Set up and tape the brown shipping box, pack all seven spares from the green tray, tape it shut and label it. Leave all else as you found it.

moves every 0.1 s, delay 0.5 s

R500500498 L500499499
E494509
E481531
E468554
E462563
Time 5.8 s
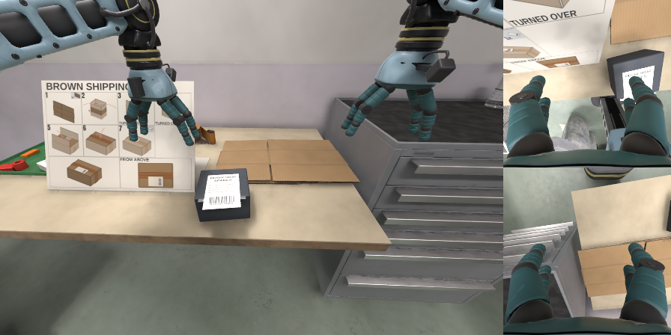C534 R565536339500600500401500516112t519434631i519566631m481566631r481434631e575510269 L450543347500600500599500484112t519566631i519434631m481434631r481566631e415511283 E510534

E470551
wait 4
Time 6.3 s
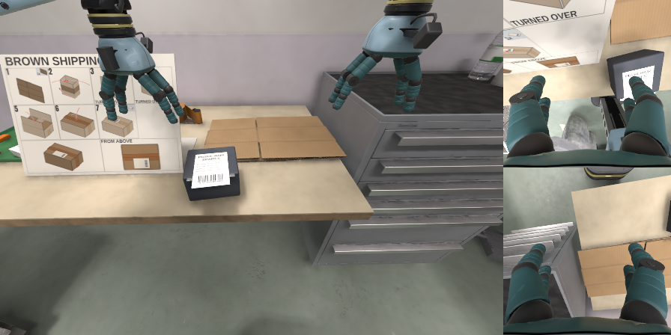C542 R556533346500600500400500508112t519434631i519566631m481566631r481434631e571507276 L440540344500600500600500493112t519566631i519434631m481434631r481566631e410508277 E505542

hold
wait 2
R501498499 L501499499
R501496499e498498502 L501496499e501497501
R500492499e499494502 L501492499e501493501
R500489499e499489501 L500488498e500488501
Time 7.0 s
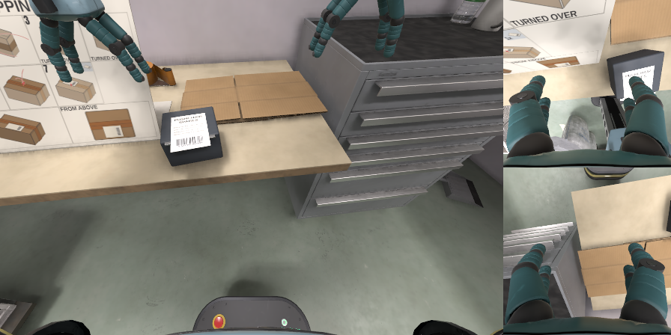C550 R546530351500600500400500499112t519434631i519566631m481566631r481434631e567504284 L430537340500600500600500501112t519566631i519434631m481434631r481566631e407505271 E500550

R500484498e499485501 L500484498e500485501
R501480498e499482501 L500480499e501481501
R501476498e499479502 L501476499e501478502
R501473499e498477502 L501473499e502475502
R501470499e495476503 L501470499e503473502
R500468499e494476503 L500468499e504473502
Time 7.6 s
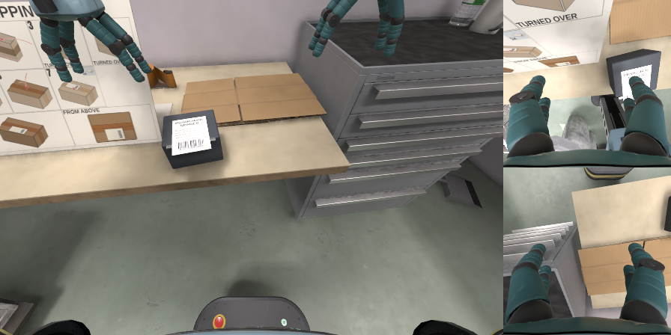C550 R546530352500600500400500499112t519434631i519566631m481566631r481434631e567505284 L430537340500600500600500501112t519566631i519434631m481434631r481566631e407505271 E500550

R500471498e496476503 L500470499e502473502
R500472498e497476502 L500471499e501474502
R500474499e498475502 L500473499e501475502
R501473499e499475502 L501473499e501474501
R501474499e499474501 L501474498e501474501
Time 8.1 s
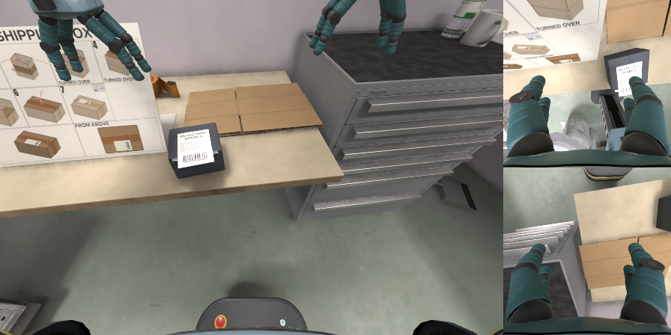C550 R546529352500600500400500499112t519434631i519566631m481566631r481434631e566505284 L431536340500600500600500501112t519566631i519434631m481434631r481566631e407506271 E500550

R501473498e499475501 L501473498e501474501
R500474498e499475501 L500474498e501475501
R500473498e498476502 L500473499e501475502
R500474499e499476502 L500474499e501475502
R501473499e498475502 L501473499e502474502
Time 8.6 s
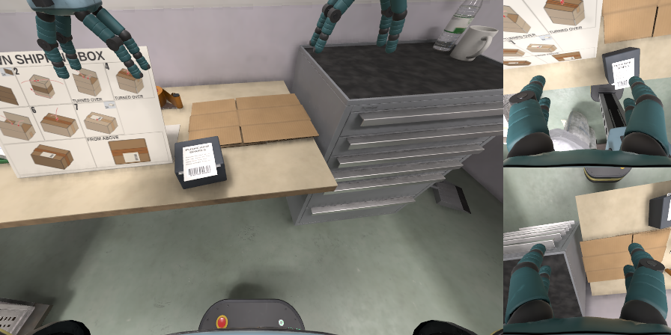C550 R546528352500600500400500499112t519434631i519566631m481566631r481434631e566506284 L430535340500600500600500501112t519566631i519434631m481434631r481566631e407506271 E500550

R501474498e499475501 L501473499e501474501
R501474498e500475501 L501474499e501474501
R500473498e499475502 L500473498e501474502
R500472498e497475502 L500471498e502473502
R500473498e497475502 L500471499e502474502
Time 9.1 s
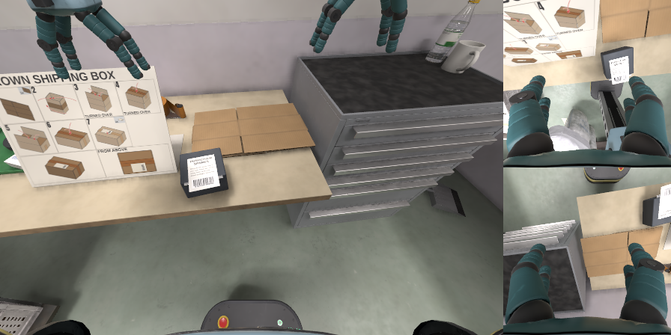C550 R546528352500600500400500499112t519434631i519566631m481566631r481434631e566506284 L430535340500600500600500501112t519566631i519434631m481434631r481566631e407506271 E500550

R501474498e498476502 L501473499e502475502
R501475499e499477502 L501475499e501475502
R501475499e500476502 L501475498e501475501
R501473498e499475502 L500473498e501474502
R501473498e499475501 L500473498e501474502
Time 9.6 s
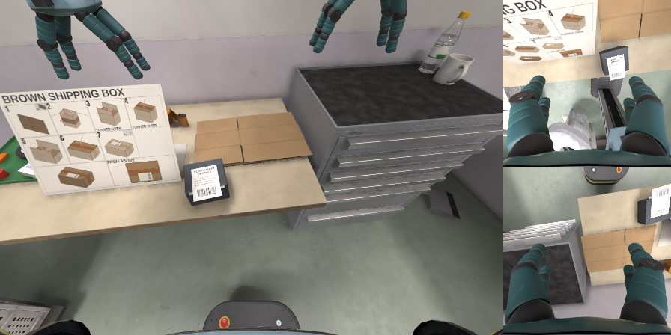C550 R546528352500600500400500499112t519434631i519566631m481566631r481434631e566505284 L430535340500600500600500501112t519566631i519434631m481434631r481566631e407506271 E500550

R501473498e498475502 L500472499e502474502
R500474498e499475502 L501474499e501474502
R500474498e499475502 L501474499e501474502
R500474498e499475502 L501473498e501474502
R501473498e498475502 L501473498e501474502
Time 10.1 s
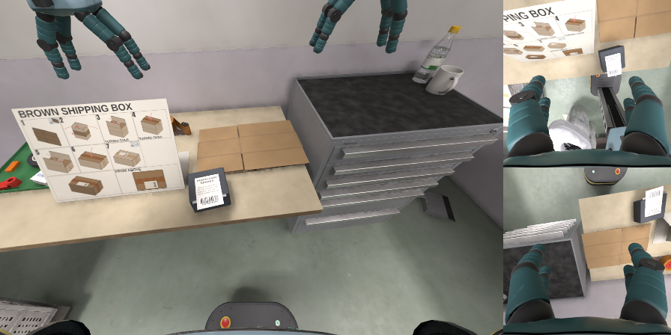C550 R546528352500600500400500499112t519434631i519566631m481566631r481434631e566506284 L430535340500600500600500501112t519566631i519434631m481434631r481566631e407506271 E500550

R501473498e498475502 L500473498e501474502
R501473498e498475502 L500473499e502474502
R501473498e497475502 L500472499e502474502
R501474498e498475502 L501473499e502474502
R500474498e498476502 L501473498e501474502
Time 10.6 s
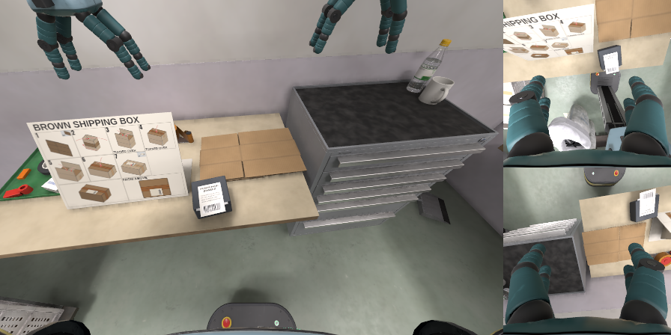C550 R546528351500600500400500499112t519434631i519566631m481566631r481434631e566505284 L430535340500600500600500501112t519566631i519434631m481434631r481566631e407506271 E500550

R500474498e498476502 L501473498e501475502
R500474498e499476502 L501474498e501475502
R501474498e499476502 L501474499e501474502
R501475498e500475502 L500475499e501474502
R501477498e501474501 L500477498e500475501
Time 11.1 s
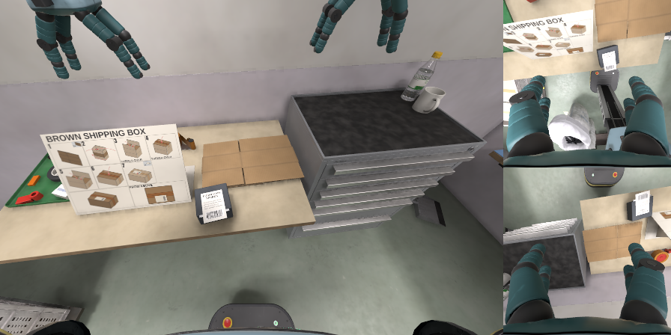C550 R546528351500600500400500499112t519434631i519566631m481566631r481434631e566505284 L430535340500600500600500501112t519566631i519434631m481434631r481566631e407506271 E500550

R501481498e503475500 L501480498e499477501
R501484498e502481501 L501484498e500482501
R501489498e500488502 L501488498e501488502
R501493498e498495502 L500492499e502494502
hold
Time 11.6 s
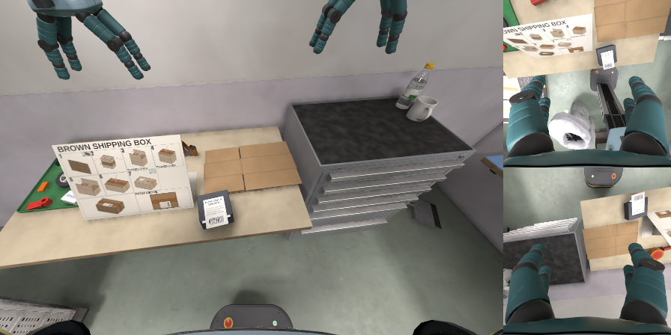C550 R546528351500600500400500499112t519434631i519566631m481566631r481434631e566505284 L430536340500600500600500501112t519566631i519434631m481434631r481566631e407506271 E500550

L501498499
L501499498
hold
hold
R501497498 L501497498
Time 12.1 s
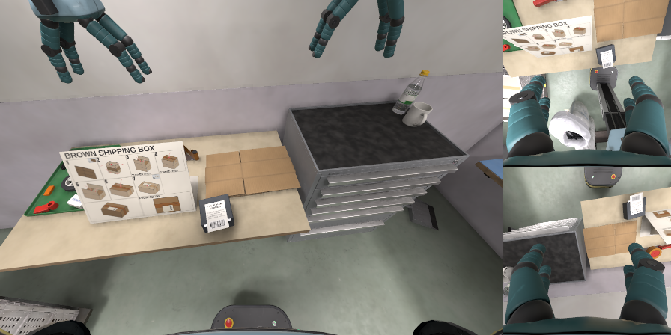C550 R546530352500600500400500499112t519434631i519566631m481566631r481434631e567504283 L430537340500600500600500501112t519566631i519434631m481434631r481566631e406505270 E500550

R501491498e498494503 L501491498e501492502
R500484498e499486502 L501484498e501485502
R500480498e499480502 L500479498e501479502
R501482498e499483502 L500481498e501482502
R501489498e498490502 Le502489502
R501495498
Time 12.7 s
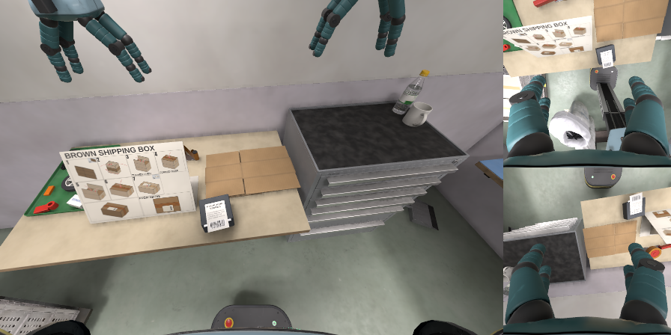C550 R546529351500600500400500499112t519434631i519566631m481566631r481434631e567504283 L430537340500600500600500501112t519566631i519434631m481434631r481566631e407505270 E500550

hold
hold
hold
hold
hold
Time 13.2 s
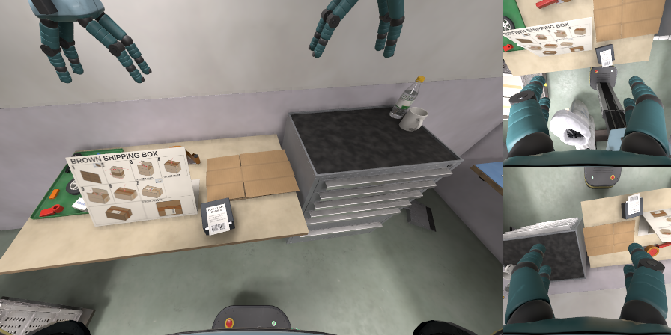C550 R546530352500600500400500499112t519434631i519566631m481566631r481434631e567504284 L430537340500600500600500501112t519566631i519434631m481434631r481566631e406505270 E500550

B502501501
B508504502
B516509505
B524514508
B532519510
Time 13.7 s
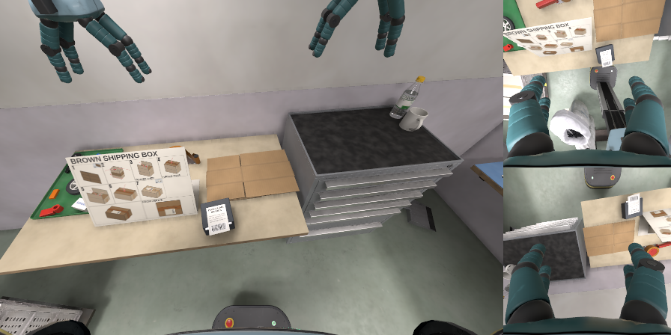C550 R546530351500600500400500499112t519434631i519566631m481566631r481434631e567504283 L430537340500600500600500501112t519566631i519434631m481434631r481566631e406505270 E500550

B538522511
B543525513
B547527515
B549529516
B549529515
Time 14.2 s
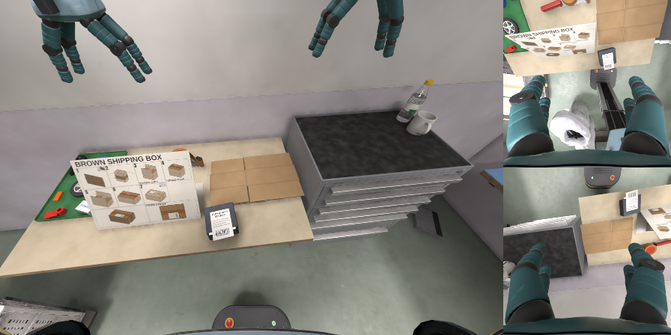C549 R546530352500600500400500499112t519434631i519566631m481566631r481434631e567504284 L430537341500600500600500501112t519566631i519434631m481434631r481566631e407505271 E500550

B548528515
B546527515
B542525513
B537521511
B531517510
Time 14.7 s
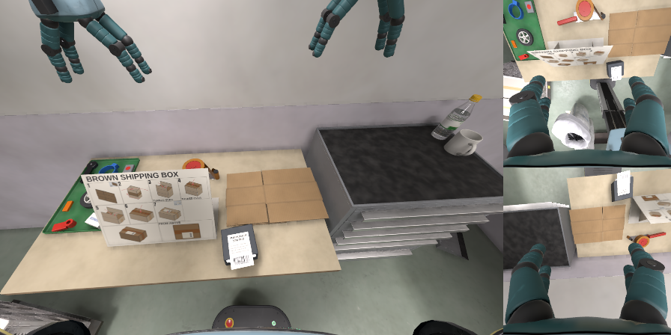C550 R546530352500600500400500499112t519434631i519566631m481566631r481434631e569504280 L430537340500600500600500501112t519566631i519434631m481434631r481566631e408505268 E500550

B523513508
B515509504
hold
hold
L503498496
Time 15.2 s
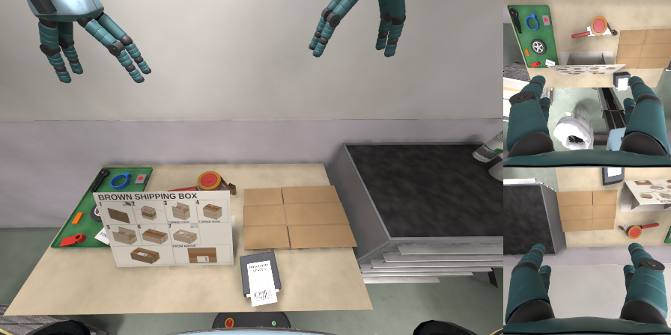C550 R546530351500600500400500499112t519434631i519566631m481566631r481434631e569504280 L430537339500600500600500501112t519566631i519434631m481434631r481566631e408505267 E500550

hold
hold
hold
hold
hold
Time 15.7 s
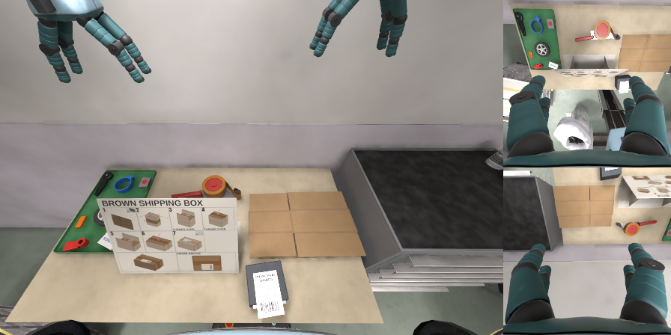C550 R546529351500600500400500499112t519434631i519566631m481566631r481434631e568503282 L431537339500600500600500501112t519566631i519434631m481434631r481566631e406505269 E500550

hold
hold
hold
hold
hold
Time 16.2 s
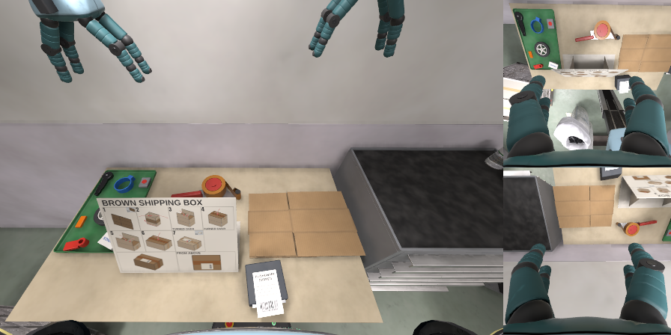C550 R546530351500600500400500499112t519434631i519566631m481566631r481434631e567504283 L430537340500600500600500501112t519566631i519434631m481434631r481566631e407505270 E500550

R490511496499483503500t500511500i500490500m500490500r500510500e509505503
R479521492498467506500t500512500i500488500m500488500r500512500
R472529490498455509500t500511500i500489500m500489500r500511500
R469531490499451510500t500510499i500490499m500490499r500510499
R469532490500450511500t500511500i500489500m500489500r500511500
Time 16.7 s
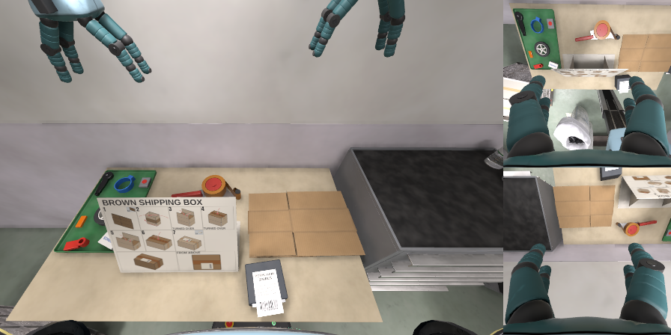C550 R546530352500600500400500499112t519434631i519566631m481566631r481434631e567504283 L430537340500600500600500501112t519566631i519434631m481434631r481566631e407505270 E500550

R468532491501450512500t500511500i500489500m500489500r500511500
R468531491502451513500t500512500i500489500m500489500r500512500
R468531490503452514500t500512500i500489500m500489500r500511500
R469531490505452514500t500512500i500489500m500489500r500511500
R469532490506452515500t500512500i500489500m500489500r500511500
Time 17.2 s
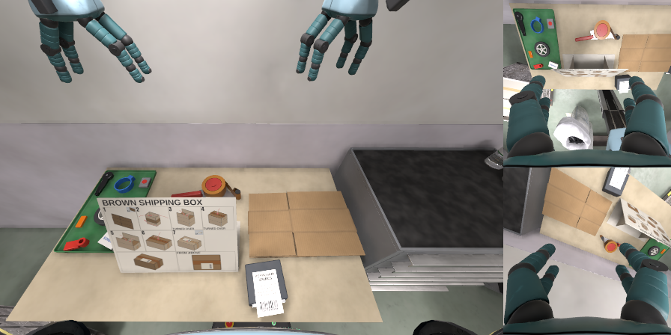C550 R536540349492600495415491449085t519450631i519551631m481551631r481448631e572506285 L430537340500600500600500501112t519566631i519434631m481434631r481566631e406505270 E500550

R469532491507452515500t500505500i500488500m500488500r500512500
R468532491508452516500t500505500i500493500m500493500r500507500e500522512
R468532491510453517500t500504500i500494500m500494500r500506500
R468532490511454518500t500505499i500494499m500494499r500506499
R469532490512454518500t500513496i500481494m500481494r500519494
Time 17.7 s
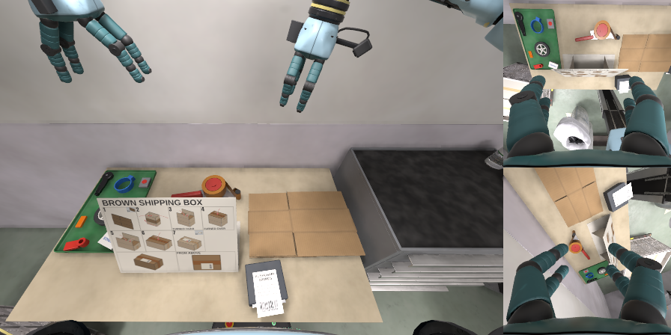C550 R522554345479597488474483405052t519468631i519536631m481536631r481464631e576514289 L430537340500600500600500501112t519566631i519434631m481434631r481566631e407505270 E500550

R469533490513454519500t500501500i500498500m500498500r500502500
R469533491514455519500t500497501
R468533491515456520500r500492502
R468532491516457521500m500504501
R468532491517457521500i500502500
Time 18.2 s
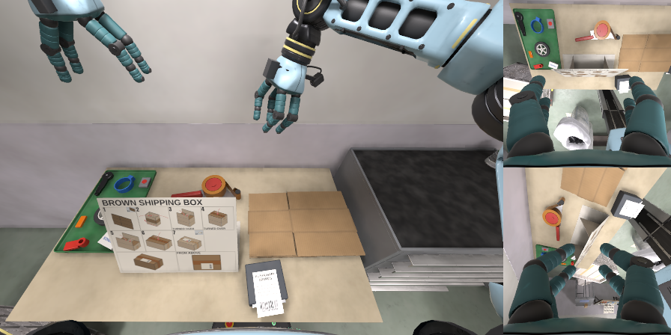C550 R507567341467593481545498411032t519477631i519525631m481525631r481476631e577523294 L430537340500600500600500501112t519566631i519434631m481434631r481566631e407505270 E500550

R469533491519458522500
R469533491520459523500e489531506
R469533490521460524500
R468533491522461524500
R468533491523462524500
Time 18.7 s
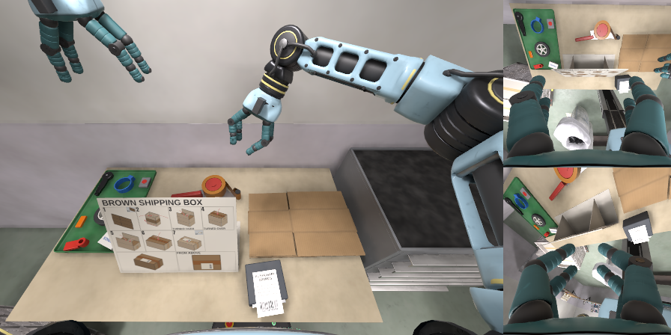C550 R493581338456586474586532461031t519476631i519523631m481523631r481476631e575536300 L430537340500600500600500501112t519566631i519434631m481434631r481566631e407505270 E500550

R468533491524463524500
R468533490525464525500
R469533490526464526500
R469533491527465526500
R469533490526468525500
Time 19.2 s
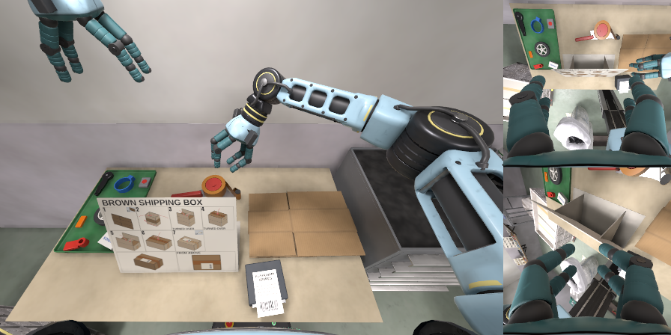C550 R479595334446578468573562527032t519476631i519524631m481524631r481476631e569549303 L430537340500600500600500501112t519566631i519434631m481434631r481566631e407505270 E500550

R467534487519477519500
R468533484511487511500
R477523486
hold
R497503496
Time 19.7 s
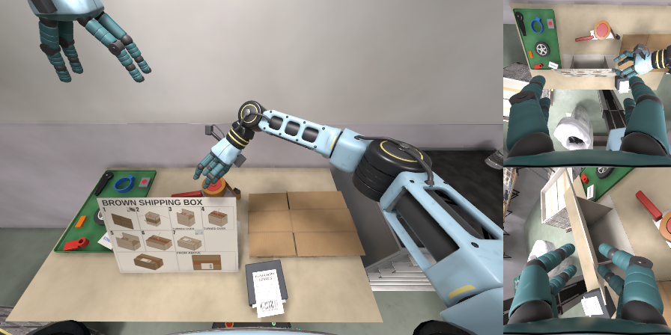C550 R465609331437568463519560578032t519476631i519524631m481524631r481476631e560565302 L430537340500600500600500501112t519566631i519434631m481434631r481566631e407505270 E500550

hold
hold
hold
hold
hold
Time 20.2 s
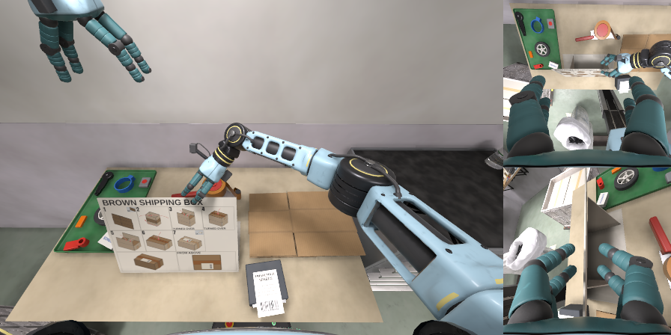C550 R455619326434564461498550586032t519476631i519524631m481524631r481476631e551573300 L431537340500600500600500501112t519566631i519434631m481434631r481566631e407505270 E500550

R502499498
hold
R503499498
hold
hold
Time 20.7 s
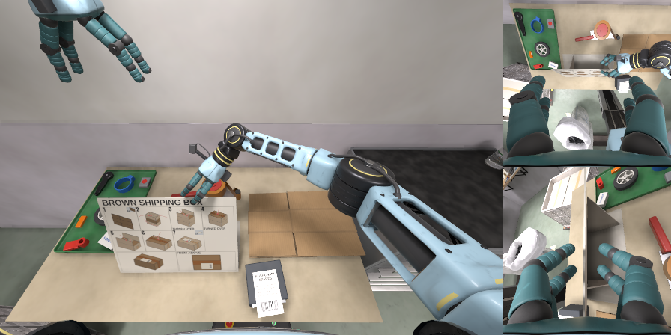C550 R454620326434564461498550586032t519476631i519524631m481524631r481476631e550573300 L430537340500600500600500501112t519566631i519434631m481434631r481566631e407505270 E500550

R501499498
hold
R497503495
R490511491
R485517488
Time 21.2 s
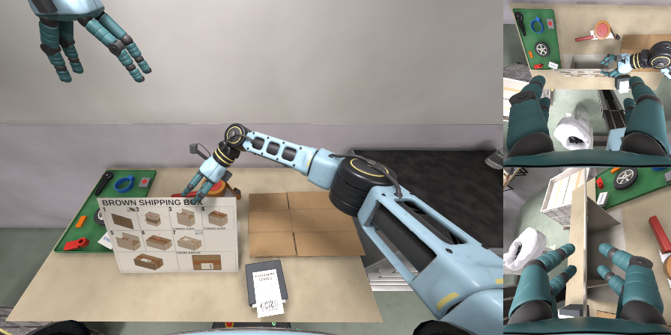C550 R455619326434564461498550586032t519476631i519524631m481524631r481476631e551573300 L430537340500600500600500501112t519566631i519434631m481434631r481566631e407505270 E500550

R483519487
R484517488
R485515489
R489511492
R494506494
R499502497
hold
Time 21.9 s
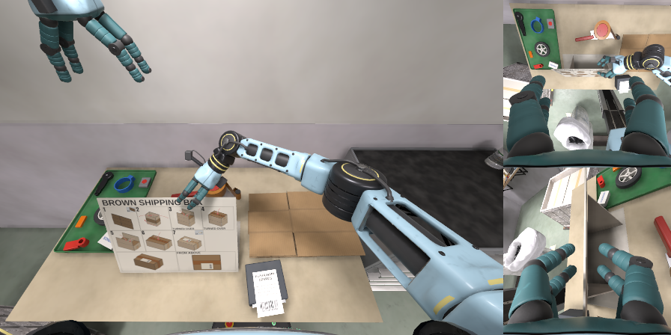C550 R450624323434564461498550586032t519476631i519524631m481524631r481476631e547576298 L430537340500600500600500501112t519566631i519434631m481434631r481566631e407505270 E500550

hold
hold
Rt500505500i500495500m500495500r500505500
hold
Rt500505500i500495500m500495500
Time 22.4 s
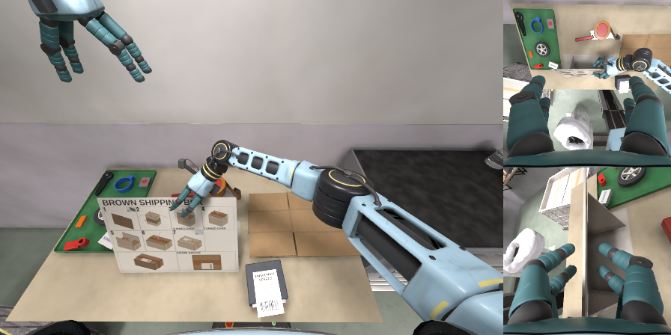C550 R445629320434564461498550586032t519476631i519524631m481524631r481476631e542577297 L431537340500600500600500501112t519566631i519434631m481434631r481566631e407505270 E500550

Rt500505500i500495500m500495500r500505500
Rt500505500i500495500m500495500r500505500
Rt500505500i500495500m500495500r500505500
Rt500505500i500495500m500495500r500505500
Rt500505500i500495500m500495500r500505500
Rt500505500i500495500m500495500r500505500
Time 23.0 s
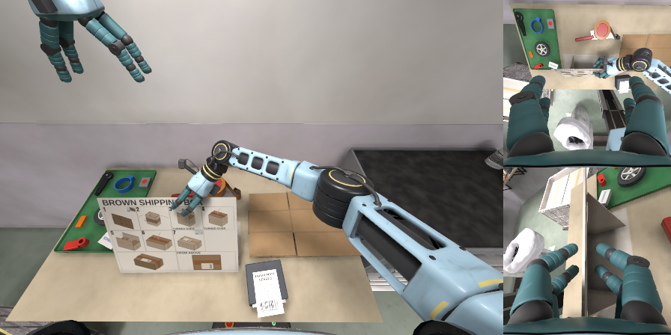C550 R446629320434564461498550586023t519480631i519520631m481519631r481480631e542578297 L431537340500600500600500501112t519566631i519434631m481434631r481566631e407505270 E500550

Rt500501500i500495500m500495500r500505500
Ri500495500m500495500r500505500
Ri500495500m500495500r500499500
Rt500501500i500497500m500497500r500501500
Rt500513494i500485491m500484491r500518491
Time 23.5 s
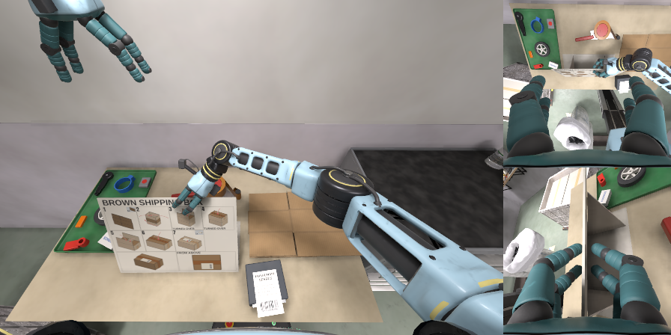C550 R446629320434564461498550586009t519488631i519513631m481513631r481487631e542578297 L431537340500600500600500501112t519566631i519434631m481434631r481566631e407505270 E500550

Rt500523487i500471479m500470478r500534478
Rt500529481i500463468m500463467r500542466
Rr500540468
hold
R502497499t500526483
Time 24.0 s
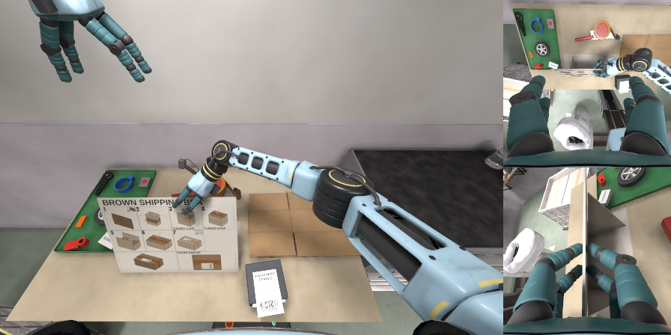C550 R446629320434564461498550586001t519489632i519506631m481506631r481488632e542578297 L431537340500600500600500501112t519566631i519434631m481434631r481566631e407505270 E500550

R501488497
R501477495
R501469494499500500500
R502466493
R502465493
R502465493498500501500i500465471m500465470
R501465494
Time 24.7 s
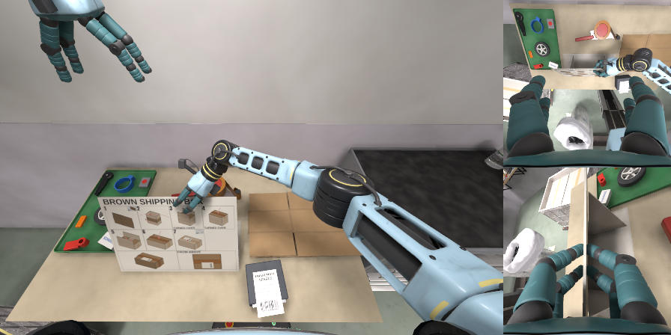C550 R446628320434565461498550586000t519492630i519504629m481504630r481492630e543577297 L431537340500600500600500501112t519566631i519434631m481434631r481566631e407505270 E500550

R501466493e505484505
R501466493e504483505
R503467493498500500500e505484504
R508468495498501500500e509486504
R517471498498503501500
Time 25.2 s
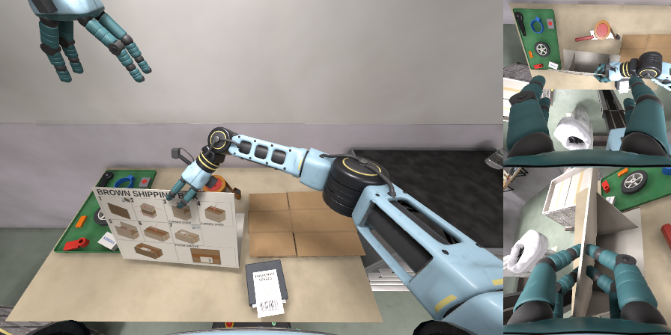C550 R446615318434565461499551586000t519492630i519504629m481503629r481491631e547572300 L431537340500600500600500501112t519566631i519434631m481434631r481566631e407505270 E500550

R537476504499508501500
R556483509500512501500
R570486512500515501500
R574488512499516501500
R575490510499517500500
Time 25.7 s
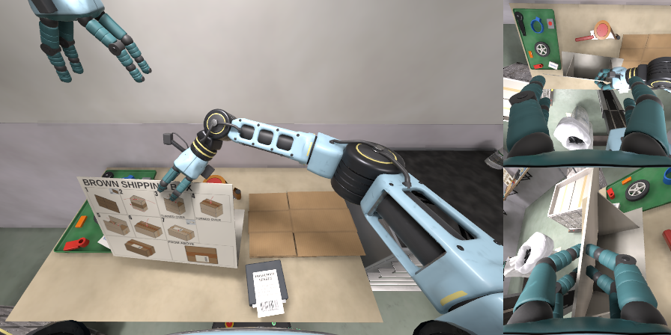C550 R446601316434564460500552585000t519492630i519504629m481503629r481491631e551565302 L431537340500600500600500501112t519566631i519434631m481434631r481566631e407505270 E500550

R574493508499517500500e568492472
R574496506499517500500
R575498504499517500500
R575500503499517500500
R576499502499517500500
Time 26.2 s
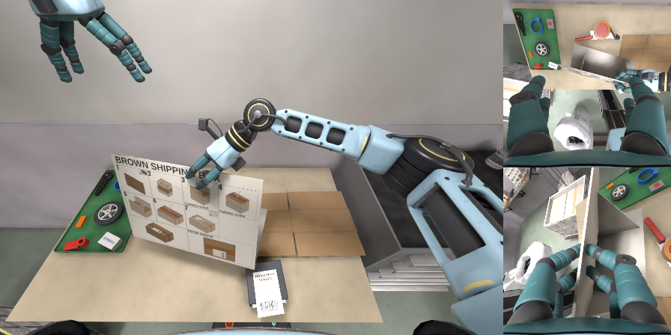C550 R468593320427563473514552584000t519492630i519504629m481503629r481491631e576562300 L431537340500600500600500501112t519566631i519434631m481434631r481566631e407505270 E500550

R575494502499517500500r500540467
R574488503500517500500
R572484503500517500500
R572483503500517499500
R572484503499518500500
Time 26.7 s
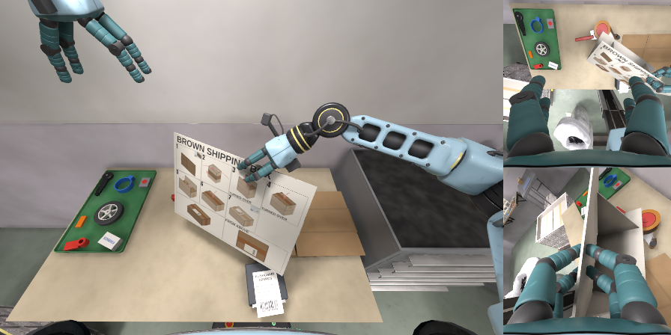C550 R499591324423563493535553577000t519492630i519504629m481503629r481491631e605559285 L430537340500600500600500501112t519566631i519434631m481434631r481566631e407505270 E500550

R573486503499518500500
R573489503500518500500
R574492504500518500500
R574493504500519500500
R574494505500519500500
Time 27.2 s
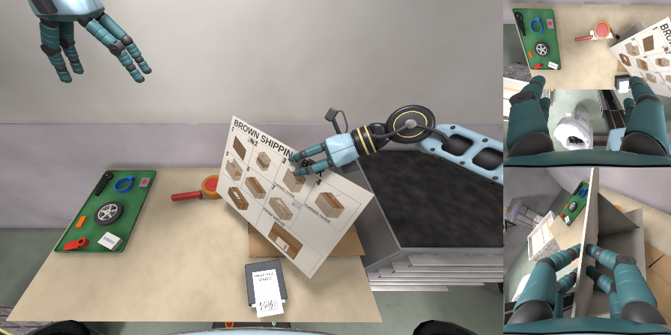C550 R531587327423563513554553565000t519492630i519504629m481503629r481492631e622556261 L430537340500600500600500501112t519566631i519434631m481434631r481566631e406505270 E500550

R574495505500519500500e501497470
R573498505500519499500
R573499505500520500500
R574500505500520500500
R574499506500520500500
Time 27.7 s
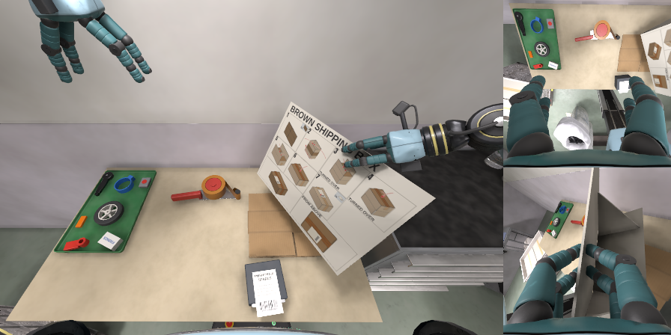C550 R562582329429563533570553548000t519492630i519504629m481503629r481492631e627551239 L430537340500600500600500501112t519566631i519434631m481434631r481566631e406505271 E500550

R574499506500519499500
R574499507500519499500
R573499507500518499500
R573499509500514499500
R574499509501510499500
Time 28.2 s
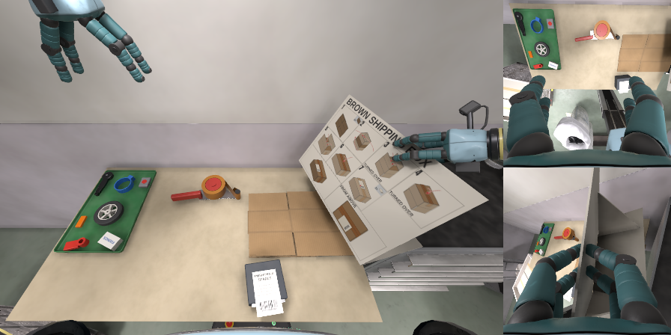C550 R594581333441563551580554526000t519492630i519504629m481503629r481492631e626549228 L430537340500600500600500501112t519566631i519434631m481434631r481566631e406505271 E500550

R574499510501506499500
R570500510
R548500507
R523500503500501500500i500466472m500465471r500540466
hold
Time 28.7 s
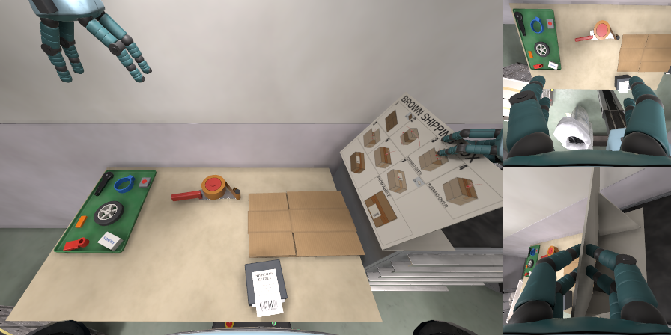C550 R626581337456563564584553505000t519492630i519504629m481503629r481491631e626549228 L430537340500600500600500501112t519566631i519434631m481434631r481566631e406505271 E500550

hold
hold
hold
R500499499
R498499500
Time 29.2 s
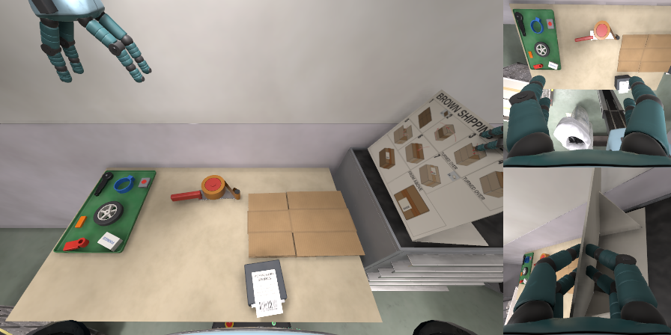C550 R651581341459563566585553501000t519492630i519504629m481504629r481492631e626551243 L430537340500600500600500501112t519566631i519434631m481434631r481566631e405505270 E500550

R485497503501497500500
R473495505501493500500
R475495505501493500500
R486498503500494500500
R497505501
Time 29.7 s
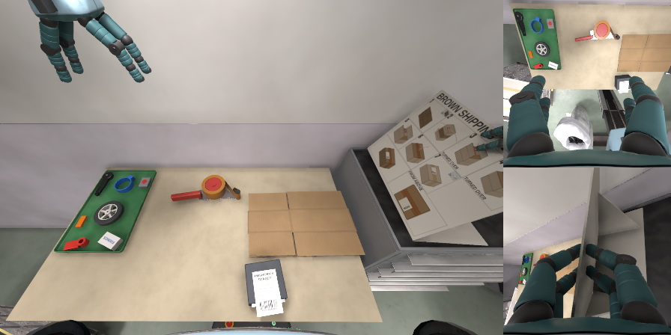C550 R651581341460563566585553501000t519492630i519504629m481504629r481492630e626552244 L430537340500600500600500501112t519566631i519434631m481434631r481566631e406505271 E500550

R502512500
R505515498501500502500
R507515496502500503500
R510513495502500505500
R513512494502500506500
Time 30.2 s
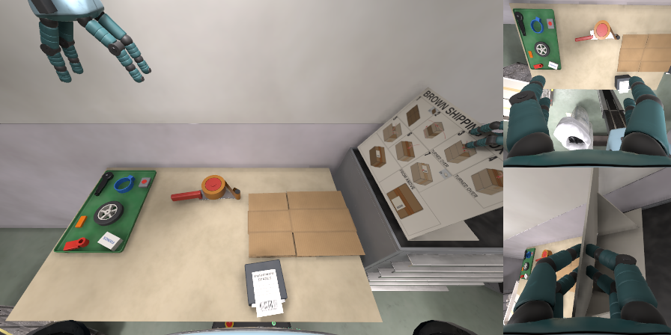C550 R645581343456563563585553507000t519492630i519504629m481503629r481492630e626552245 L430537340500600500600500501112t519566631i519434631m481434631r481566631e406505271 E500550

R514512494502500507500
R516513494502500507500
R516512495503500507500
R513511494503501507500r500541465
R506507495
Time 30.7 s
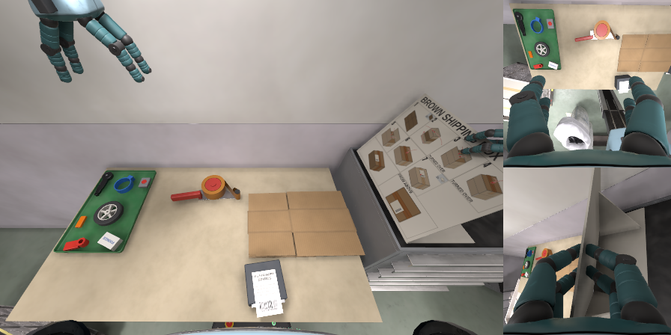C550 R647587343453561563583555508000t519492630i519504629m481504629r481492630e626553247 L430537340500600500600500501112t519566631i519434631m481434631r481566631e406505270 E500550

R501503496
R498500497
hold
hold
hold
